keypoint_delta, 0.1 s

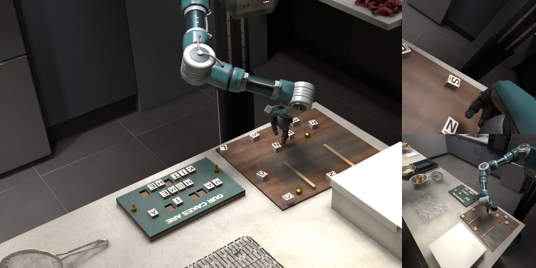R 170 1203 1705, 0 100 -1, -40 1 92, 20, tips 15 22 124, 16 71 126, 6 43 74, -10 41 66, -21 39 59. Base. Camera 1268, -4 57 82, 100 7 0

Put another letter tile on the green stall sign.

R497503500502501497499501505t500500500i500500500m500500500r500500500l500500500 B500500500
